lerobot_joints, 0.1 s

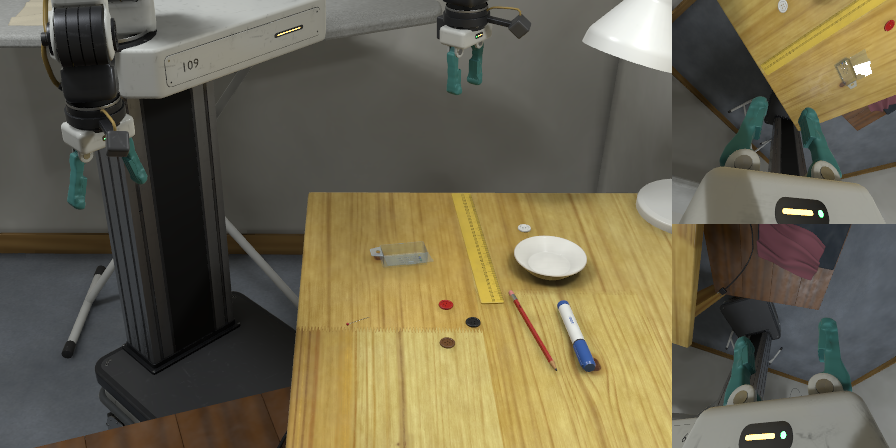R joints 37 19 2 121 -1 39 -34, 346 -378 251, 0 0 -100, 0 -100 0, 72. L joints 3 24 -1 117 1 36 -2, 435 204 239, 5 0 -100, 4 -100 0, 36. Torso joints 722. Camera 1243 -843 814, -61 58 -54, 69 72 -1
{"right_j1.pos": 36.7, "right_j2.pos": 19.3, "right_j3.pos": 2.0, "right_j4.pos": 121.4, "right_j5.pos": -1.0, "right_j6.pos": 39.3, "right_j7.pos": -34.1, "right_grip.pos": 100, "left_j1.pos": 2.8, "left_j2.pos": 23.9, "left_j3.pos": -1.3, "left_j4.pos": 117.2, "left_j5.pos": 0.8, "left_j6.pos": 35.9, "left_j7.pos": -2.5, "left_grip.pos": 50, "t1.pos": 721.8}

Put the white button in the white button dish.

{"right_j1.pos": 36.7, "right_j2.pos": 19.3, "right_j3.pos": 2.0, "right_j4.pos": 121.4, "right_j5.pos": -1.0, "right_j6.pos": 39.4, "right_j7.pos": -34.1, "right_grip.pos": 100, "left_j1.pos": 3.8, "left_j2.pos": 34.2, "left_j3.pos": -1.4, "left_j4.pos": 110.5, "left_j5.pos": 1.4, "left_j6.pos": 30.4, "left_j7.pos": -2.9, "left_grip.pos": 50, "t1.pos": 721.8}
